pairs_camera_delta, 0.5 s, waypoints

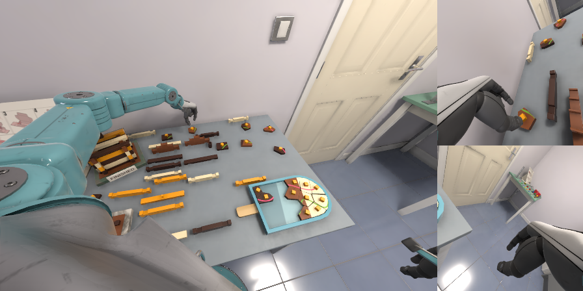R 473 292 354, 0 69 72, 91 -30 29, 18, tips 16 24 125, 15 70 125, 7 44 74. L -144 -133 782, 0 70 72, -49 62 -61, 18, tips 15 -24 125, 15 -70 125, 7 -44 74. Base. Head 32 46. Camera 552, 0 -69 -72

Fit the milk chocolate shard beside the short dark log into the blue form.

R: position x=+0 y=+0 z=+0 rotation rx=+0.4 ry=+0.1 rz=+0.0 grip=-1 thumb thumb_x=+0 thumb_y=+0 thumb_z=+0 index index_x=+0 index_y=+0 index_z=+0 middle middle_x=+0 middle_y=+0 middle_z=+0 | L: position x=-10 y=+4 z=+18 rotation rx=+0.5 ry=-0.7 rz=-0.4 grip=+1 thumb thumb_x=+0 thumb_y=+0 thumb_z=+0 index index_x=+0 index_y=+0 index_z=+0 middle middle_x=+0 middle_y=+0 middle_z=+0 | base forward=+0 left=+0 turn_left=+0.0
